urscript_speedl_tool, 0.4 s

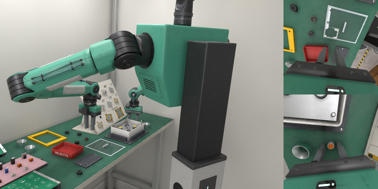R -22 616 1642, 0 100 0, -97 0 25, 38. L -242 505 1249, 0 100 0, 87 0 -49, 29. Base. Camera 635, 1 24 97, 100 -6 0

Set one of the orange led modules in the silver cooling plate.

speedl(in_tool([0.000, 0.000, 0.000, -0.01, 0.01, 0.00]), a=5) # right
rq_move(254) # right
speedl(in_tool([0.000, 0.000, 0.000, 0.00, 0.00, 0.00]), a=5) # left
rq_move(187) # left
set_base([0.000, 0.000, 0.000])
